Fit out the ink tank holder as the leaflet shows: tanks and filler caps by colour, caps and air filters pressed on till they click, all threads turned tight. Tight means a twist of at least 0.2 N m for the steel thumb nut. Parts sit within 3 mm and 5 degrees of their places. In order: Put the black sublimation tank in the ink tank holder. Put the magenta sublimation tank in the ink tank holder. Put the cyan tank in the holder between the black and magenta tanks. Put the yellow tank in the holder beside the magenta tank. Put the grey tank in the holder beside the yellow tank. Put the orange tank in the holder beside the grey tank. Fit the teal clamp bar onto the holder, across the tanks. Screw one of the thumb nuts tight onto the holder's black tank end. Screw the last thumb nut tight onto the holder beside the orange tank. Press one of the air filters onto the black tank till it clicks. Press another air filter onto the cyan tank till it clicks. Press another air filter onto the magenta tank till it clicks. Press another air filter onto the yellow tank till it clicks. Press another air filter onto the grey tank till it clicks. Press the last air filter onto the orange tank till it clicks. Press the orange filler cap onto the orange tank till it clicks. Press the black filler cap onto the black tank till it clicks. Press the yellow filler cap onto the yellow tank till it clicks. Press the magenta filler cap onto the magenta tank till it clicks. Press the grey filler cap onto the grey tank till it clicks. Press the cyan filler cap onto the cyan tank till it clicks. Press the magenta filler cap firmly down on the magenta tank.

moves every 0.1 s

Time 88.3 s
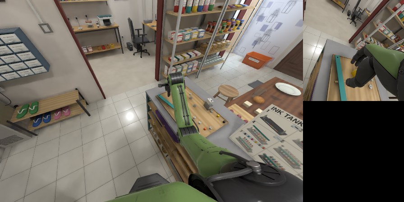C549 R531627383508600502496498600047t515516625i524578625m506578625r490540566e544618297

hold
hold
hold
R511504511500506501500
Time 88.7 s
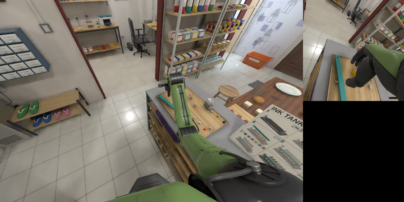C549 R532628383508600502497498600047t515516625i524578625m506578625r490540566e544618297

R523508522500512503500
R532512531500518505500
R537513535501520507500
R538514535502522508500
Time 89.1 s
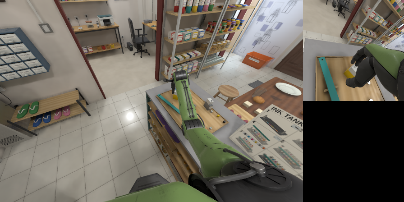C549 R545633396500600501523499597047t515516625i524578625m506578625r490540566e550612303

R536514532503521509500
R530515526503519509500
R522516518503515508500
R512511509502509504500
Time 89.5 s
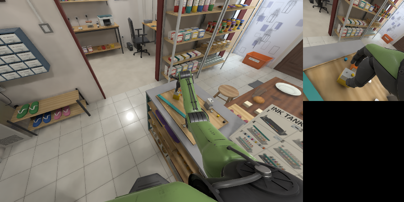C549 R556640406489599506546500589047t515516625i524578625m506578625r490540566e554605308

hold
R501499500501500500500
hold
R500502500
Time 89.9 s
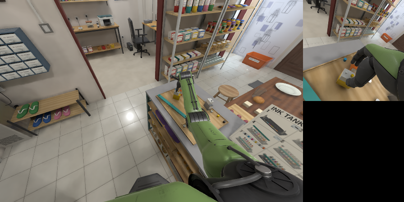C549 R556640407488599507547500588047t515516625i524578625m506578625r490540566e554605309

R501511500
R501520500
R501524499
R500521499
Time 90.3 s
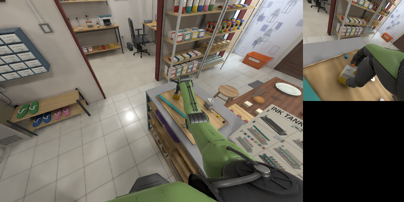C549 R556646406488599507547500588047t515516625i524578625m506578625r490540566e554606308

R500513500
R500505500500500500500
hold
Rt500504500i500496500m500496500
Rt500512500i500488500m500488500
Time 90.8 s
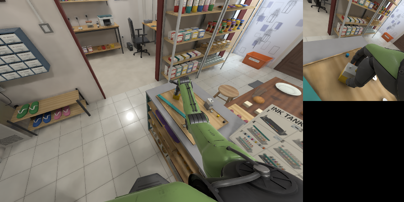C549 R557650406488599507547500588046t515516625i524577625m506577625r490540566e554607307

Rt500512500i500488500m500488500
Rt500502500i500499500m500499500
Rt501510497i499496498m500497498r500500499
Rt502525492i499489497m500490496r500500497
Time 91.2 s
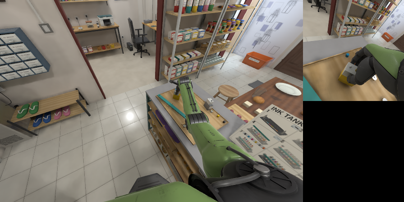C549 R557650406488599506547500588029t515525624i523569625m506569625r490540566e554607307

Rt504539483i498479493m499480492
Rt505539482i498478493m499480492r500500497
R500497500r500500497
R500485500r500500497
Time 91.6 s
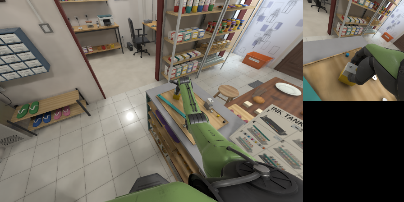C549 R557650406488599506547500588023t515528624i525566625m507567625r490540562e554607307

R499473500500500499500t504535485i496481494m499482493r500500497
R499478500t504531488i497484495m499484494r500501497
R500491500t504527490i497485496m499486495
R500498500t503525491i498487496m499488495r500501498
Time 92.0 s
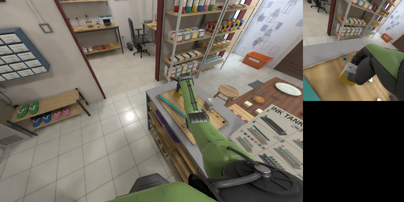C549 R557642406489599506547500588024t515528624i524567625m507567625r490541558e554606308

Rt503522493m499489496r500501498
R502498499500502501500t502520494i499489497m499490497
R514491494498509503500t502519494m499491497r500501499
R529484489496517504500i499490497r500501499
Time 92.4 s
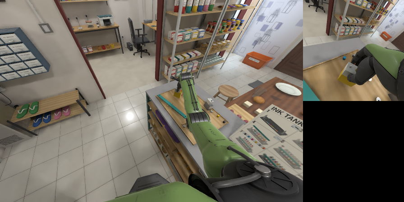C549 R559641405487599506551501586025t515527624i523567625m506567625r490542556e556605308

R541484485495521504500
R544489482495522503500t502522493i499488497m500490496
R540493483495519502500t502524492i499487496m500489495
R531495486496515501500t503525492m500488495
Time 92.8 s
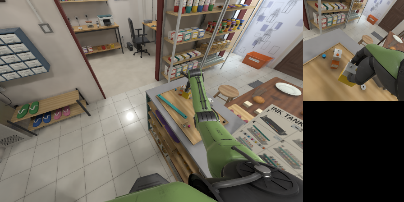C549 R575636399484599504574510566024t515527624i524567625m506567625r490543556e564603308

R518497491498509501500
hold
R501499499
hold
